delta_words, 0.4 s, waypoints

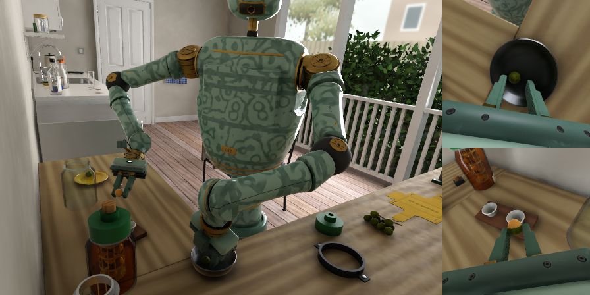R -289 439 786, -7 53 -84, -100 0 9, 24. L 1 468 560, -9 94 33, 70 29 -65, 35. Base. Camera 1304, 2 32 95, 100 -7 0

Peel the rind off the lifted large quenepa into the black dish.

R right 0 close 2 L left 1 up 5 tipaway 0 B500500500
